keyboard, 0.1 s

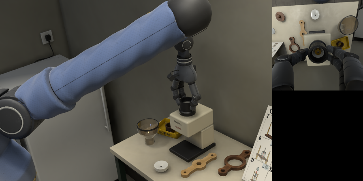R 119 768 1378, 0 100 1, -51 -1 86, 49, tips 0 -37 176, 15 35 178, -15 35 178. Camera 1008, -5 45 89, 99 12 0

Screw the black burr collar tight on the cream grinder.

> s1 e10 x14
